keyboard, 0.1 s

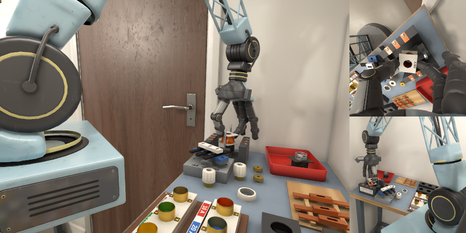R 191 165 658, -13 99 -4, 91 13 40, 41, tips 0 -33 176, 30 94 176, 0 31 178, -30 96 176. Camera 264, 0 17 99, 100 0 0

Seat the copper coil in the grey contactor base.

> f7 x14
